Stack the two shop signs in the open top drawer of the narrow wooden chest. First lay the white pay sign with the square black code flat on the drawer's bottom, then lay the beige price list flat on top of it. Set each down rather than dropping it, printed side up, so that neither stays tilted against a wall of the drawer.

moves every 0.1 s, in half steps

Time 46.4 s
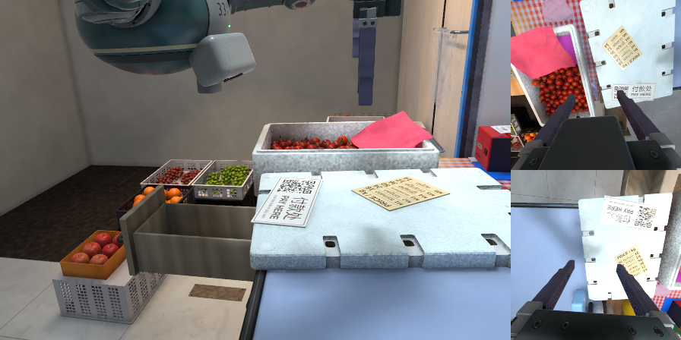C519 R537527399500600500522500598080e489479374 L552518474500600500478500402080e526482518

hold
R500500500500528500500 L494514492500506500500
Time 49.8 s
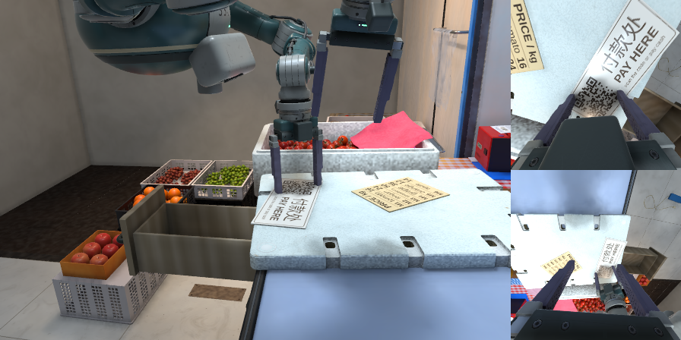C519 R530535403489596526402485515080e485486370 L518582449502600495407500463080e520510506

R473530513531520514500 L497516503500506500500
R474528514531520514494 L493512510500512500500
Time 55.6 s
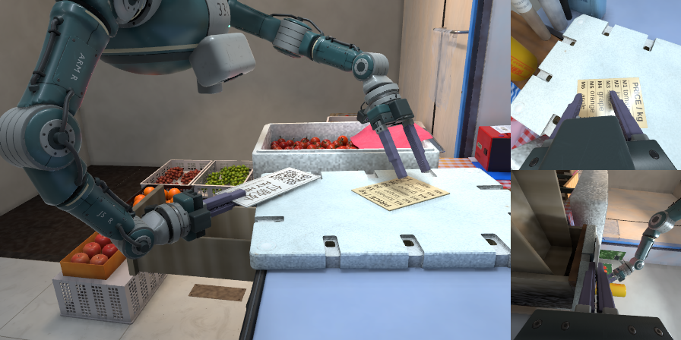C519 R489580440574503567503400502002e428531379 L574574440527582449411500453052e521509509

R470462501494508507500
R456460514493516510500
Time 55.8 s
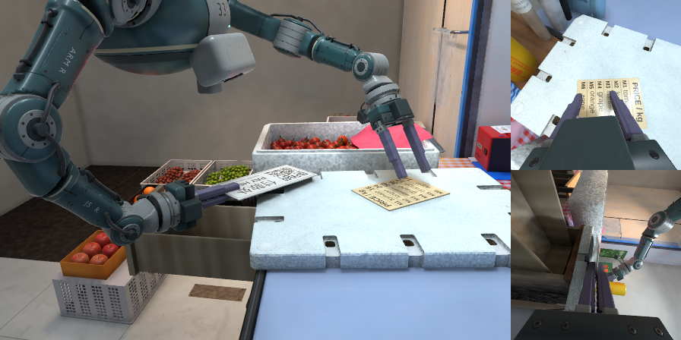C519 R485576441577507564506400504002e424526377 L574574440527582449411500454052e521509509

R443462529492526512500
R435466537493530514500
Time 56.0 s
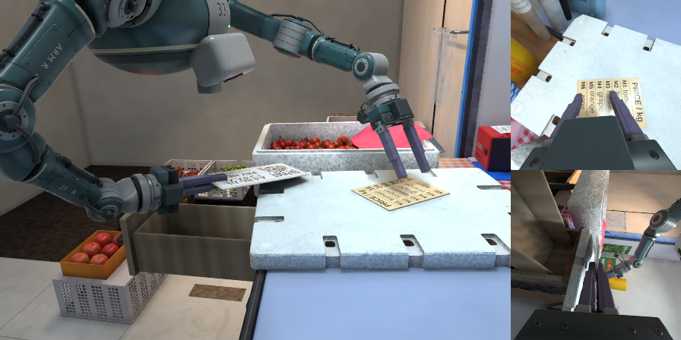C519 R479572444582514555512401507002e416522377 L574574440526582449411500454052e521509509

R433468540493532514500
R433468540491532513500
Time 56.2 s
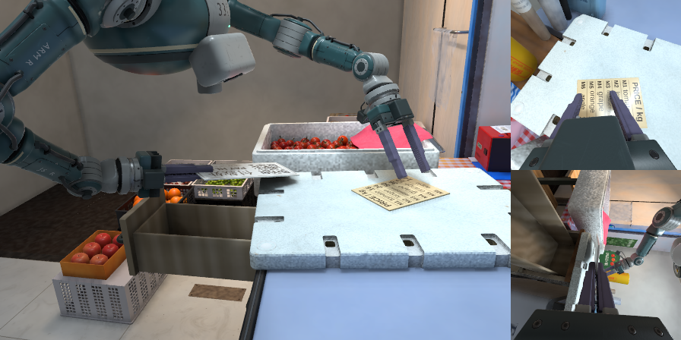C519 R472569448587520545518402508002e407519382 L574574440526582449411500454052e521509509

R435468541491532515500e435470565
R442470542493532514500e453478561
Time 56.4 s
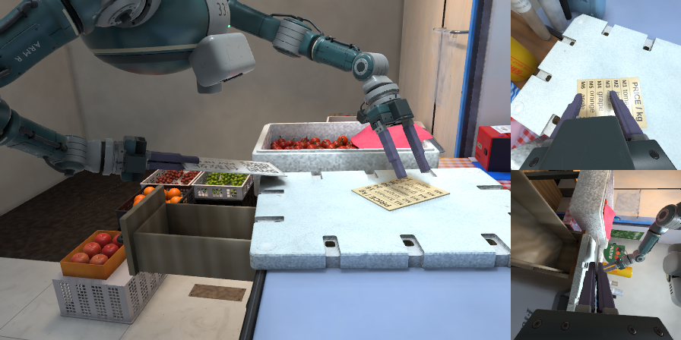C519 R465565452591526533525404508002e399515389 L574574440526582449411500454052e521509509

R451472542496532515500e466488564
R458474543498532514500e471492571
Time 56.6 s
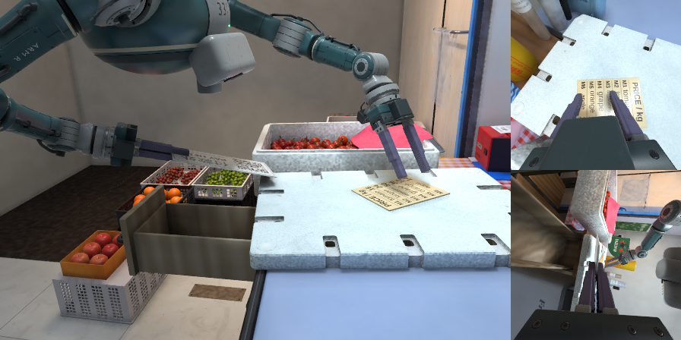C519 R460563456592532521531405506002e395513396 L574574440526582449411500454052e521509509

R461474544499532516500e479496574
R460476547499532516500e485498577
